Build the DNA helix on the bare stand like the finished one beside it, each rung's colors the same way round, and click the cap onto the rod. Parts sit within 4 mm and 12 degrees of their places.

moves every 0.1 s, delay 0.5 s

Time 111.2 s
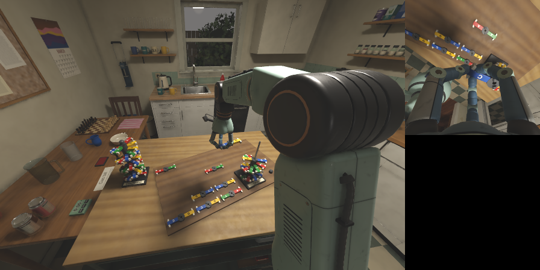C535 R528596375499600500591501543013t500486644i513507644m487508644e540518289 E475535

R517501500
R506501501
R502500501500500499500
hold
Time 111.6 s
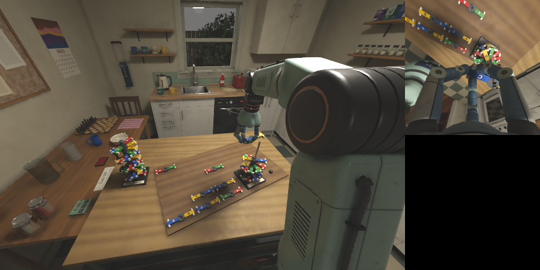C535 R553593376499600500591501542013t500486644i513507644m487508644e546518289 E475535

hold
R499500499
R499501499
R500505500
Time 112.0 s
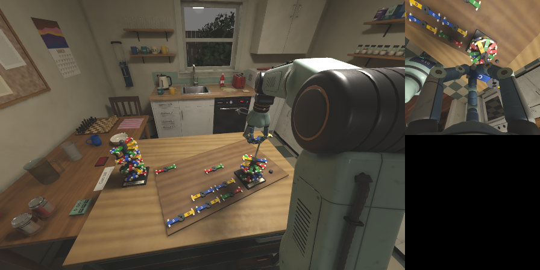C535 R557593376500600500590500543013t500486644i513507644m487508644e547518290 E475535

R500509500
R500512500
R500512500
R500509500
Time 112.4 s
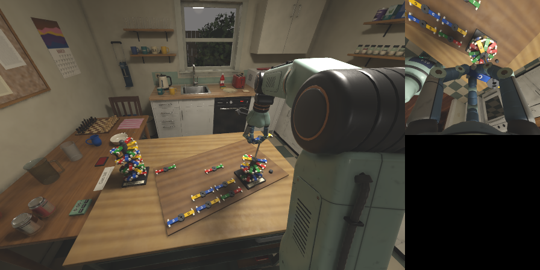C535 R557593376500600500590500543013t500486644i513507644m487508644e547518289 E475535

R500506500
hold
R500501500m525487482
hold
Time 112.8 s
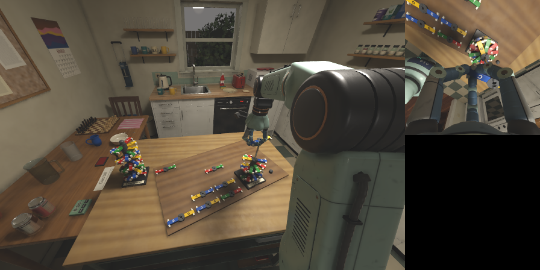C535 R557598376500600500591500543013t500486644i513507644m487508644e547518290 E475535

hold
hold
R500507500
R500517500
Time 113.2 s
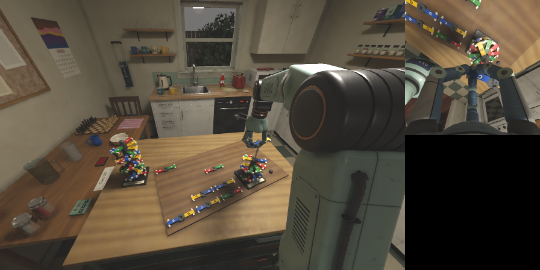C535 R557599376500600500591500543013t500486644i513507644m487508644e547519290 E475535

R500535500
R500549501
R500550501
R500541500
R500524500
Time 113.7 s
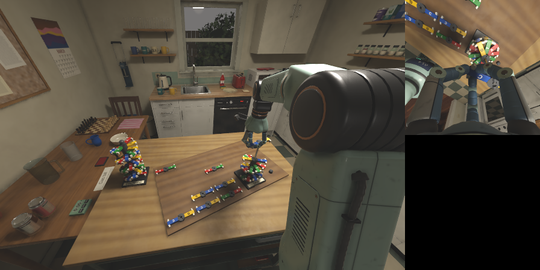C535 R557601376500600500591500542013t500486644i513507644m487508644e547519291 E475535

R500511500t500513493i480490487m520490488
R500504500t500505498i493496497m507496497
Rt500499500i501500500m499500500
R500499500t500497500i502501500m498501500
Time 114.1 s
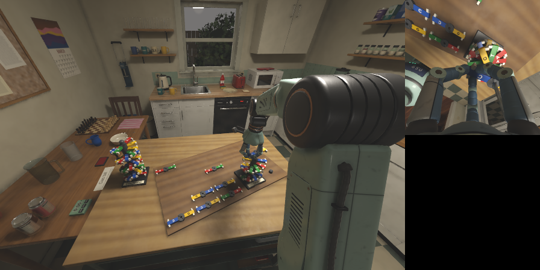C535 R557620376500600500591500542013t500486644i512507644m487508644e547522297 E475535

R500497500t500497500i503502500m497502500
hold
hold
Rt500497500i503502500m498501500
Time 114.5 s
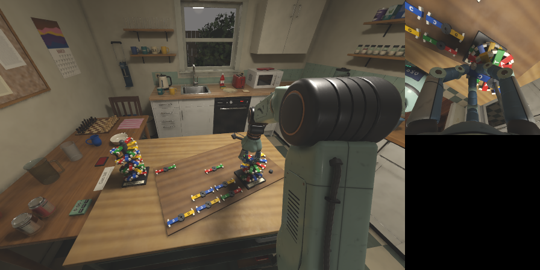C535 R557626376500600500591500542015t500485645i513507645m486508645e547522299 E475535

Rt500496501i504502501m497502501
R500499500t500495501i504503501
R500495500i503502501m497502501
R499490499t500498501i502501501m498501501
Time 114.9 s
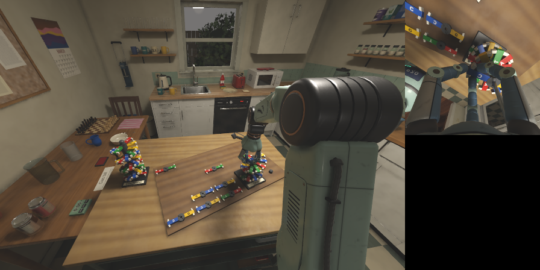C535 R557625376500600500591500542022t500481645i516509645m483510645e547522298 E475535

R496484498t500499501
R490483495
R470489487
R450496479
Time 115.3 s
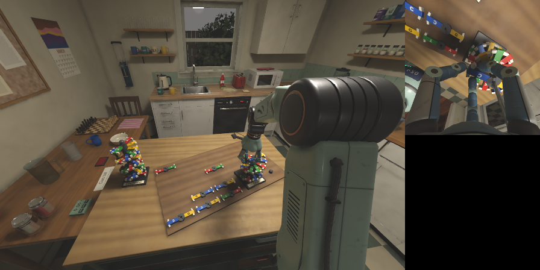C535 R557624376500600500591500542030t500477646i520511645m480511645e547522298 E475535

R441500475
R440501475
R441505476
R441511476
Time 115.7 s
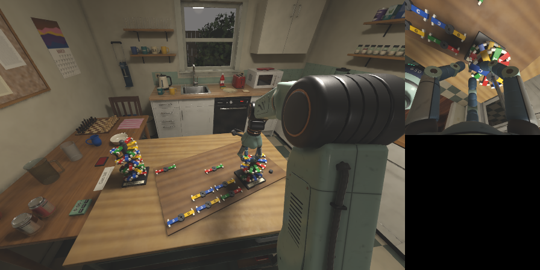C535 R554618374500600500591500542033t500475647i521512646m479512646e545520293 E475535

R443526477
R444541478
R447549480
R451551481
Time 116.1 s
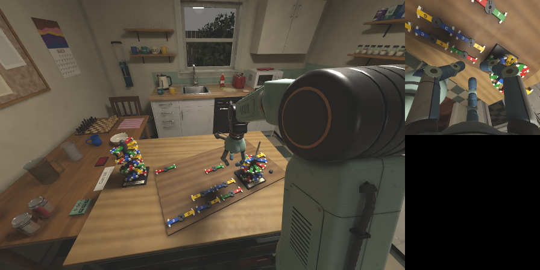C535 R529618363501600500591499542033t500475647i521512646m479512646e539517285 E475535

R460554484
R472551489
R484538494
R495521498
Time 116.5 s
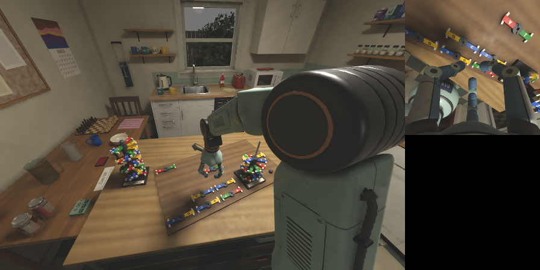C535 R505631353501600500591499542033t500475647i521512646m479512646e531519288 E475535

R500509499
hold
hold
hold
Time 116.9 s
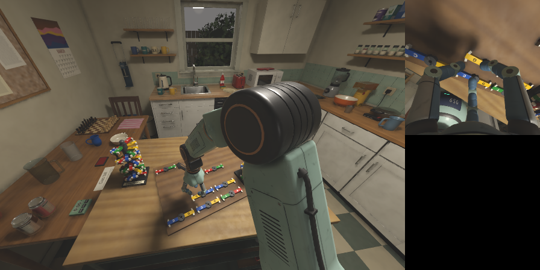C535 R489653347501600500591499542033t500475647i521512646m479512646e521526298 E475535

hold
R500502501
R500505502
R500510502
